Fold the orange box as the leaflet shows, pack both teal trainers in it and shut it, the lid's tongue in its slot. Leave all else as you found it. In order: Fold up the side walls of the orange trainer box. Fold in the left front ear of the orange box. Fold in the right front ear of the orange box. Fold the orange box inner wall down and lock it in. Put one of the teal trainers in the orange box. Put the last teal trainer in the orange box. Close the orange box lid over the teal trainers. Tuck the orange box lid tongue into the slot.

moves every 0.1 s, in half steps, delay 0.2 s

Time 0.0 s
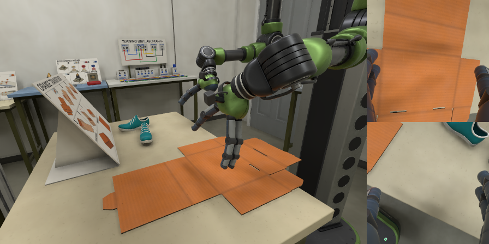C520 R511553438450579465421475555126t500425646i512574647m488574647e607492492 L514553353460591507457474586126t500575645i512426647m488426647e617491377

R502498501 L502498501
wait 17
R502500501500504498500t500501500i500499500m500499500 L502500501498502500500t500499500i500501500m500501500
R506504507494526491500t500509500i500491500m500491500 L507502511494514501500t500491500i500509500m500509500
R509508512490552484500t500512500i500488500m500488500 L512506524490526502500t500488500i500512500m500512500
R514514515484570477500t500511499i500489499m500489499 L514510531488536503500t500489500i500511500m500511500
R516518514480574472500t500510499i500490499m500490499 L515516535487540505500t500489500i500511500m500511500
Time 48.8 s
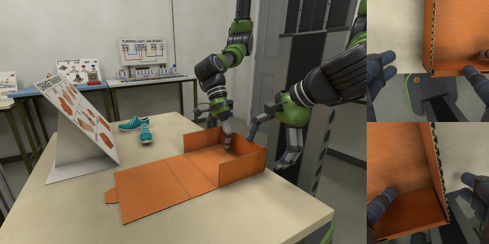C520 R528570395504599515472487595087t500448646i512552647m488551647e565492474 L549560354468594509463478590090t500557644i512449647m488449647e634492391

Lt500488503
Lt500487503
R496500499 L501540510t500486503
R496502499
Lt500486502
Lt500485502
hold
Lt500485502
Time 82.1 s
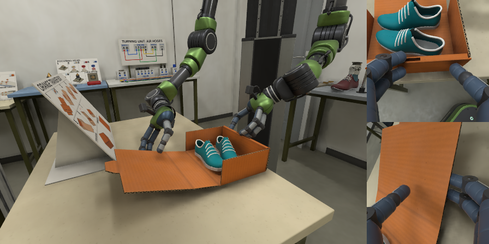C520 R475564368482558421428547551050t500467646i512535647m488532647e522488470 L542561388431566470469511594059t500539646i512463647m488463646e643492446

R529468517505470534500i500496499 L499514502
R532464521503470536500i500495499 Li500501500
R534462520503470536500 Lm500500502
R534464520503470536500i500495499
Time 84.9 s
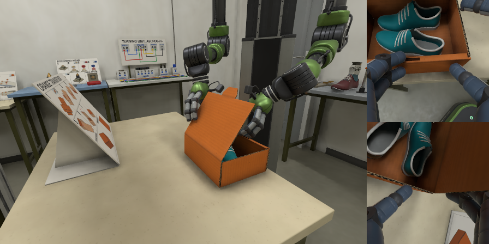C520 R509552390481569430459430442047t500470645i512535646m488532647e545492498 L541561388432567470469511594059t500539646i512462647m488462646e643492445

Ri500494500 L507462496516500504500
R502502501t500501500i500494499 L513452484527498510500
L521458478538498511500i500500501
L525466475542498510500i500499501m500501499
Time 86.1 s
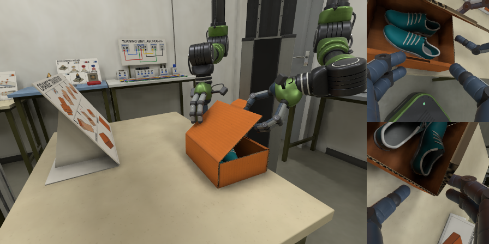C520 R511554392482573435469433433048t500467646i512532646m488532647e544492497 L550547379424565505469457584059t500539646i512463646m488463647e637491434

R503506505505496503500 L522480472533498508500
R506516509512490505500 L513488484519500503500
R506518509514488507500 L505494495
hold
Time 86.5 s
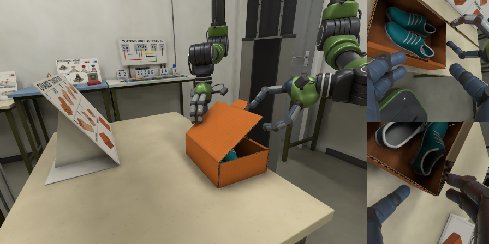C520 R511554392482574435470433432048t500467646i512532647m488532647e544492497 L554543373421558518471437572059t500539646i512463646m488463647e634490425

L500498502500500500500
hold
R500500502
hold
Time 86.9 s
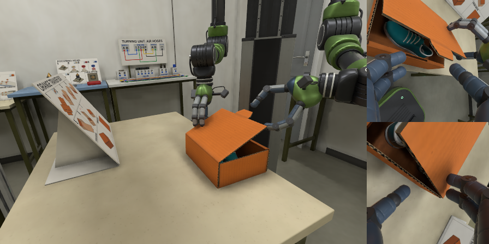C520 R512556393483577439475436427049t500467646i512533647m488532647e544492496 L554542373421558520471436571059t500539646i512463646m488463647e634489424

L498498499502502500500
L484494487511510501500
L469490475517516504500
L461496475509512504500
L463506483494504501500
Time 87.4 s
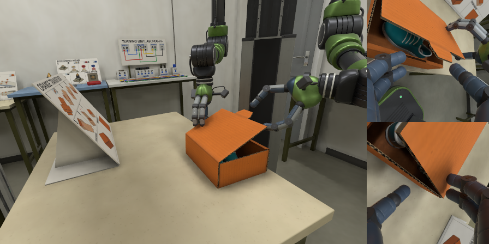C520 R512556393483577439475436427049t500467646i512533647m488532647e544492496 L552542372421557524473433570059t500539646i512463646m488463647e633489422

L479516499479500499500
L494520508469500500500
L505524513463502499500
L507524511461504502500
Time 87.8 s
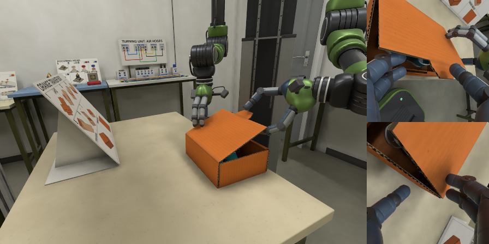C520 R512556393483577439475436427048t500467646i512532647m488532647e544492496 L547543369421557525476436573059t500539646i512463646m488463647e628485413

Ri500497499 L508520508463508501500
L506514507468510502500
Ri500502500 L503508505480508501500
Ri500503501
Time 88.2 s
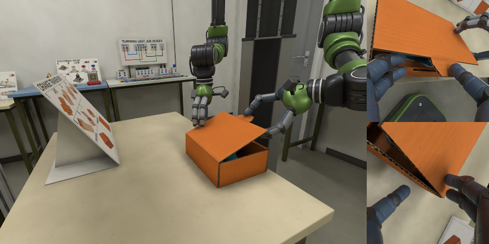C520 R512556393483577439475436427047t500467646i512529646m488532647e544492496 L548547370421560514479453586059t500539646i512463646m488463647e630488418

Ri500503501
hold
Ri500501500
Rt500499500 Li500500501
R494484500500494502500t500493500i500508500m500507500
R483462496501486506500
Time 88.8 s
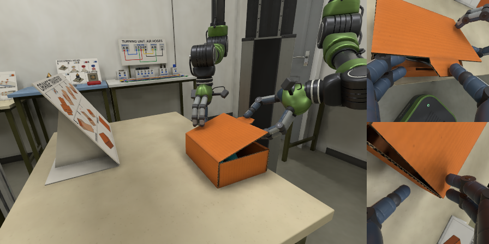C520 R512556393483577439475436427048t500467646i512532647m488532647e544492496 L548548371422561512482458589059t500539646i512462646m488463647e630488420

R475456490501476510500i500506500
R475468484502466514500
R479484476502460516500t500499500
R480492472503458518500
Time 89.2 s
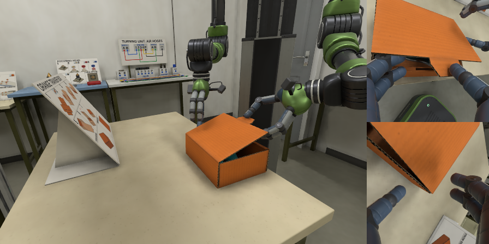C520 R509551392486577438484436425061t500460646i512539647m488538647e543492495 L548548371422561512482458589059t500539646i512462647m488463647e630488420

R481492468503458518500
R481492468503458518500 Lt500499499i500501499
R481490466503458518500
R482490463503458518500 Li500501499
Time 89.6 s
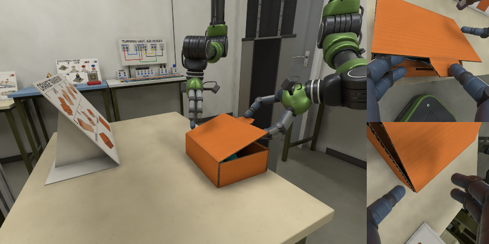C520 R506549386494577436510437423062t500460646i512539647m488539647e542492490 L548548371422561512482458589059t500539646i512462647m488463647e630488420

R486488460503458518500
R490492459502456516500 Lt500500501
R497496455503456518500
R506504453503458518500
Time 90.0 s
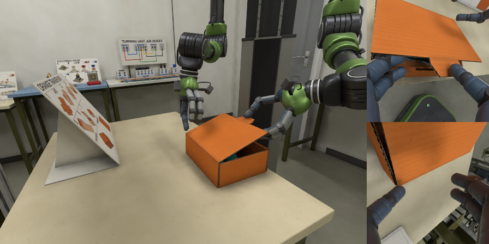C520 R503548380502578437535441428062t500460646i512539647m488539647e539492484 L548548371422561512482458589059t500538645i512463646m488463647e630488420

R518510450503458518500
R524512448503458518500
R528514447502456516500 Li500500501
R529514445502456516500
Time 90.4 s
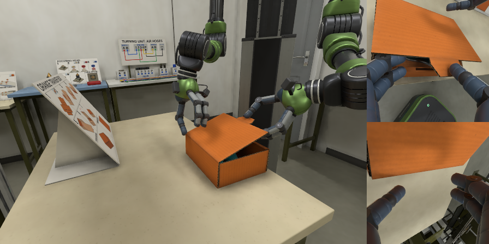C520 R504549371510580440558447439062t500460646i512539647m488539647e537491476 L548548371422561512482458589059t500539646i512463646m488463647e630488420

R529516451502462516500
R532518463502468514500
R530518480500478508500
R527516493
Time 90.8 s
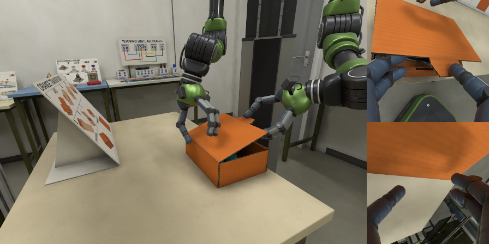C520 R509552362517582445576454455062t500460646i512539647m488539647e536490469 L548548371422561512482458589059t500539646i512462647m488463647e630488420

R517512504 L501502504489502499500
L501506504475504498500
R505502505 L501512506464502495500
L498512507457496493500i500501499
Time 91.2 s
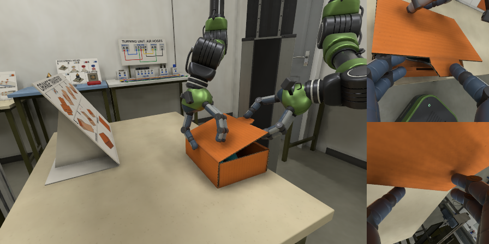C520 R513555361519582446581456461062t500460646i512539647m488539647e536489467 L548548371422561511482461590059t500539646i512462647m488463647e630488420

L494512508458488490500
L491510506462480487500t500499499i500501499
L493506506471480491500
L495502503482486494500
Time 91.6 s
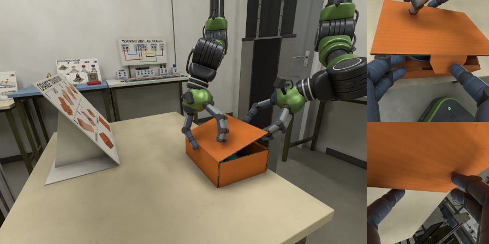C520 R513555361519582446581456461063t500459646i512539647m488539647e536489467 L548551371425565494478483596059t500539646i512462646m488463647e633490428

hold
R500500502
Lt500500501
hold
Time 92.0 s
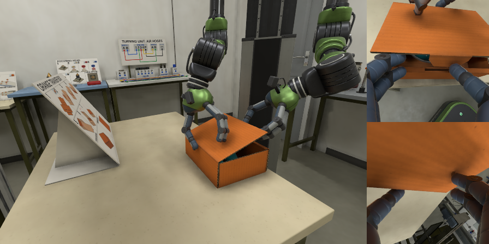C520 R513555361519582446581456461063t500459646i512540647m488539647e536489467 L547552371428567482470494595059t500538645i512463646m488463647e637492435

R500500502500502502500 L500500502498498500500i500500501
R500500502501502504500 L503504503496490499500
R502502501501502504500 L508508506493482498500
R502502501503504505500t500502500 L510510508491476496500
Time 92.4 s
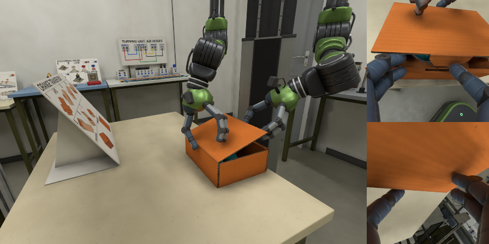C520 R513555361518582446581456460064t500459646i512540647m488539647e536489467 L547552371428566481470494595059t500539646i512463647m488463647e637492435

R500502502503504505500i500499500 L511512510491474496500
R500502502503504505500 L511512510491474496500
R500502502501504506500t500501499 L510512508491476496500
R500504502501504506500 L510510506493482498500
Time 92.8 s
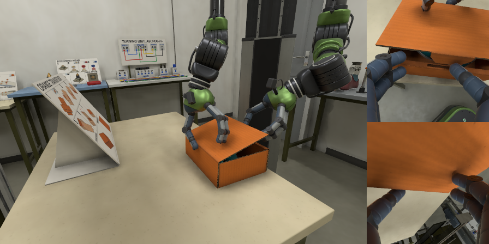C520 R513555361515584447581459458062t500460646i512540647m488539647e537489467 L549554372432567469457499590059t500539646i512463647m488463647e640492441

R502504501501504506500 L507508504494488500500
R503504503504502507500t500499500 L503506503496492499500
R503504503504502507500i500498500 L503504503496492499500
L500502502498492499500
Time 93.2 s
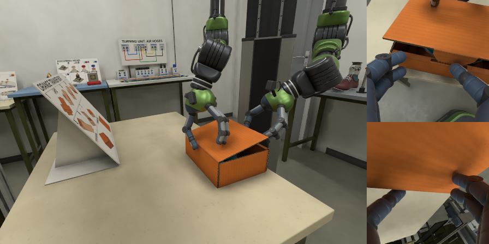C520 R513556361511584448582462456062t500460645i512540647m488539647e537489466 L551555373437566459448503586059t500539646i512463647m488463647e644492446

R500504502 L498500500498494500500
L498500500498494500500
L496500499500494502500
Ri500497500 L496500499500494500500
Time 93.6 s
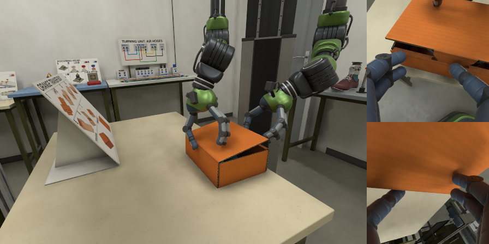C520 R513556361509585449582464456063t500460645i512540646m488539647e537489466 L551556373439566456445505583059t500538646i512463647m488463647e645492448

Rt500500501 L496500499500494500500
L496500499498494500500
L496500499499494502500
hold
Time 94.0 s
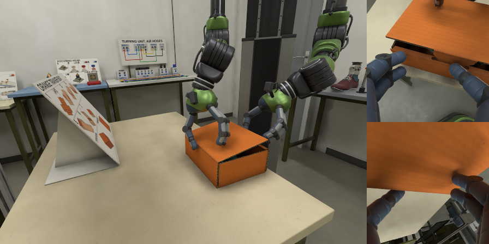C520 R513556361509585449582465455063t500459646i512540646m488539647e537489465 L550556373440566454443505582058t500538645i512463647m488463647e645492448

hold
Lt500501500
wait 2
R499506504503502503500t500502499 L498498499498500499500
R497506505503502505500 L502498501498504499500
R497508505504502507500 L509492504500504500500
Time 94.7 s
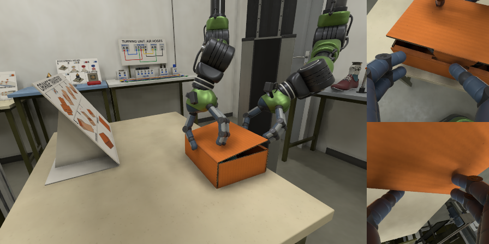C520 R513556361509585449582465455064t500459646i512540646m488539647e537489465 L550556373441565453441505581058t500538645i512463647m488463647e645492448

R499510504504502509500i500496501 L514488507502502501500
L515488509
Ri500494500
R501502504500502502500
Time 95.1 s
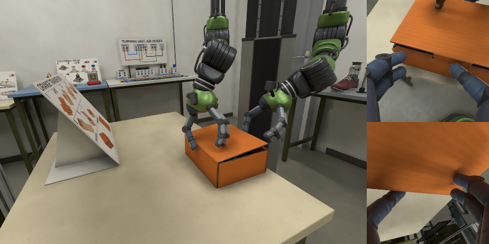C520 R512557361506587450583468454063t500460645i512542646m488539647e537489465 L551555373440565454443505582059t500539645i512463647m488463647e646492449

Ri500494500
Rt500500501
Ri500494500
L498494499501504496500
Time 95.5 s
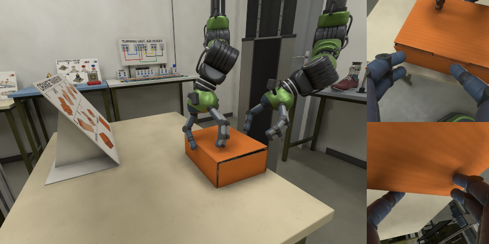C520 R512557361504587450583469453063t500460645i512541647m488539647e538489464 L552555374440566454443504582059t500539645i512463647m488463647e647492450

Ri500494500 L492482494501512487500
L484474487503518479500
Ri500493500 L478474485502520475500
L471482485504516476500
L467490484505508480500
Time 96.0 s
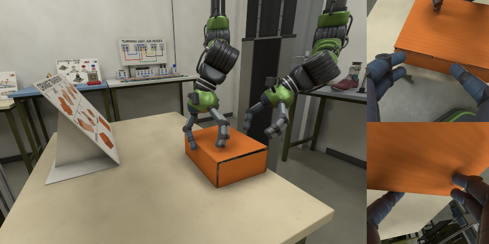C520 R512557361504587450583470453064t500459646i512540647m488539647e538489464 L551553373441569458448507585059t500539645i512463647m488463647e645492448

R494496501t500501499 L468500488508504482500
R483486496 L475506492509500479500
R470468510i500494499 L486512495509500477500
R459446540i500498499 L493514498508500482500
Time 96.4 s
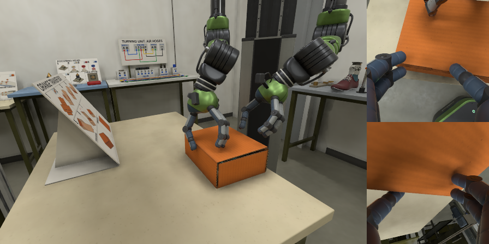C520 R512557361504587451583470453063t500459646i512539647m488539647e538489464 L546551370448577464455511588059t500539645i512463647m488463647e638492440

R452430572i500503500 L498516500505500486500
R449424592i500505500 L500516502504500491500
R448422596 L501518504504500491500
R448424596i500503500 L500522502504500491500
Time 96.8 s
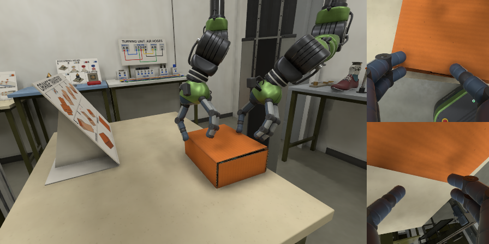C520 R506550366504587451583470453060t500460645i512535646m488539647e537490470 L544553369457584468456512589059t500539645i512463647m488463647e634491435

R458438577 L500522500502500491500
R475464548
hold
Lt500503502
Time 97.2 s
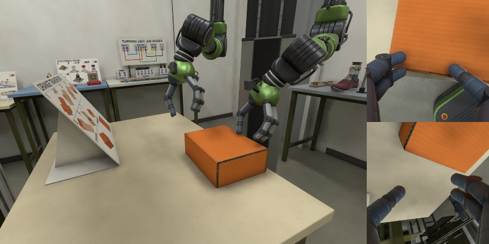C520 R498537382504587450583470453062t500460645i512539646m488539647e539492482 L544554370460587470457511589057t500537645i512463647m488463647e632491433

hold
L504520501t500504502
hold
Lt500504502
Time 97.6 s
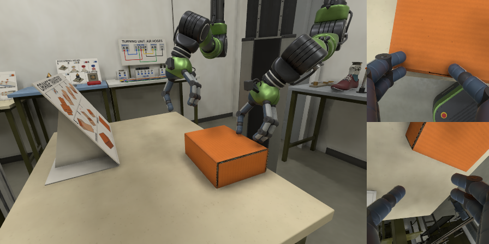C520 R496535385503587451583470453062t500460645i512539646m488539647e539492483 L544555369460587471457510590057t500537645i512463647m488463647e631491432

R498500499
Lt500505502
hold
Lt500506502
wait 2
L502510501
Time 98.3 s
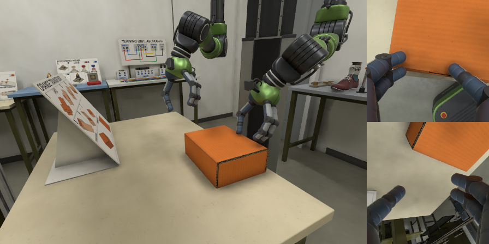C520 R496535384503587451583470453062t500460645i512539646m488539647e539492483 L544554369460587471457510590057t500537646i512463647m488463647e631491432

L502500501t500507502
L502490501t500507501
L505478503
L519452501496500501500
L540428496498502507500t500499499
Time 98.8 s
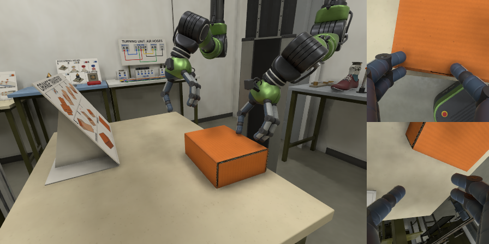C520 R496536384503587451583470453062t500460645i512539646m488539647e539492483 L544554369462588470457511589062t500542647i512463647m488463647e631491433

L567424487498502515500t500496499
L585432478497502519500t500495499
L596442473495504522500
L594448474495504522500
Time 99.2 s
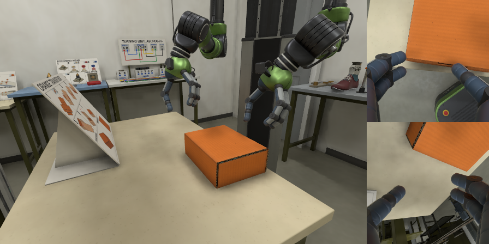C520 R496535384504587451583470453062t500460645i512539646m488539647e539492483 L551543368457585470457510590061t500541646i512463647m488463647e635492436

L567464481496502517500
L535480491
hold
hold
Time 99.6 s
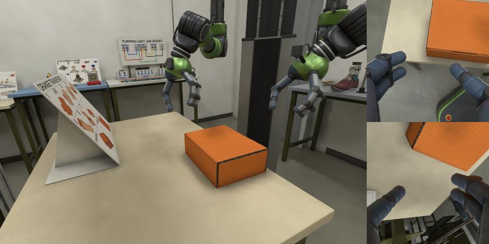C520 R496535384503587451583470453062t500460645i512539646m488539647e539492483 L565534363447579469458507590059t500539646i512463647m488463647e641492442

hold
hold
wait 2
R503498503
hold
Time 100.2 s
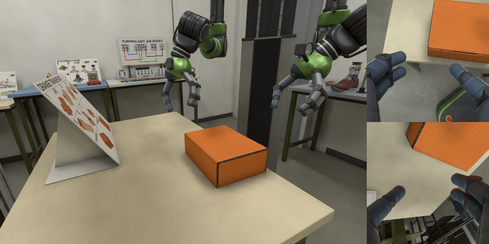C520 R496535384503587451583470453062t500460645i512539646m488539647e539492483 L566534363446578469457507590059t500539646i512463647m488463647e641492442

hold
hold
hold
hold
hold
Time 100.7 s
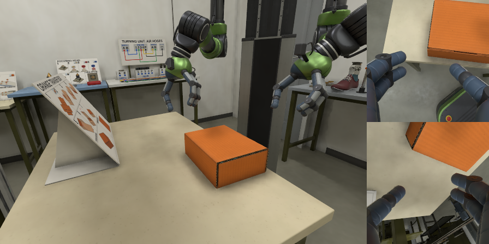C520 R496535384503587451583470453062t500460645i512539646m488539647e539492484 L566534363446578469457507590059t500539646i512463647m488463647e641492442

hold
hold
hold
hold
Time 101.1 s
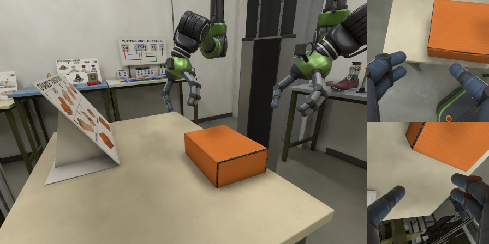C520 R496535384503587451583470453062t500460645i512539646m488539647e539492484 L566534363446578469457507590059t500539646i512463647m488463647e641492442

done
